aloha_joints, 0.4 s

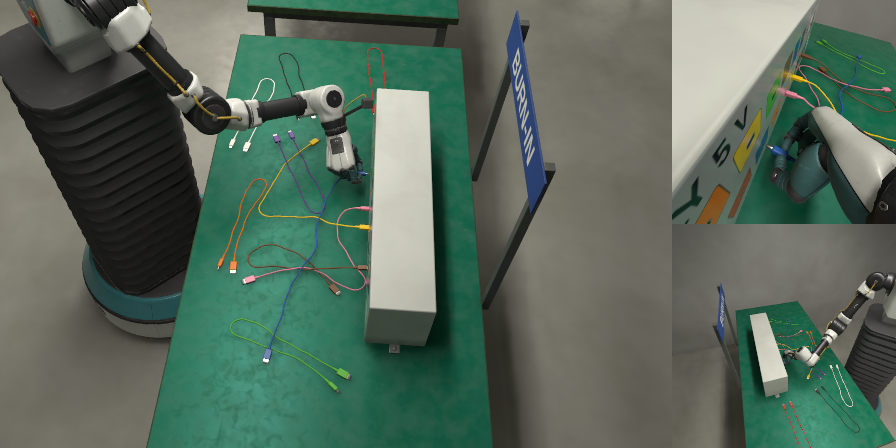R joints 16 21 59 -23 -83 141, 410 -550 37, 33 -29 -90, -71 -71 -3, 1, tips 20 34 107, 19 53 108, 6 46 61, -10 44 55, -22 42 50. Torso joints 439. Base. Camera -356 -1307 1344, 39 42 -82, 77 -64 3
[0.283, 0.358, 1.037, -0.405, -1.446, 2.469, 0.01, 0.020, 0.034, 0.107, 0.019, 0.053, 0.108, 0.006, 0.046, 0.061, -0.010, 0.044, 0.055, -0.022, 0.042, 0.050, 0.439, 0.000, 0.000, 0.000]

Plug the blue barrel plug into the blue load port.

[0.266, 0.360, 1.043, -0.436, -1.411, 2.399, 0.00, 0.019, 0.044, 0.100, 0.022, 0.040, 0.098, 0.006, 0.046, 0.062, -0.010, 0.044, 0.055, -0.022, 0.042, 0.051, 0.439, 0.000, 0.000, 0.000]
